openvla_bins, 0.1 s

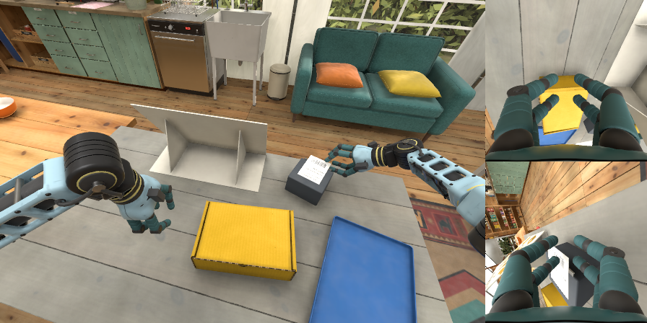R 318 -1 754, -66 9 75, 48 81 32, 21, tips 19 -19 131, 19 19 131, -19 19 131, -19 -18 131. L -187 118 485, 9 52 85, 5 -85 52, 22, tips 19 19 131, 19 -19 131, -19 -19 131, -19 19 131. Base. Head -6 46. Camera 1394, 2 -70 -72

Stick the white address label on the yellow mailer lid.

128 128 128 128 128 128 50 128 128 128 128 128 128 128 128 128 128 128 128 128 128 128 128 128 128 49 128 128 128 128 128 128 128 128 128 128 128 128 128 128 128 128 128
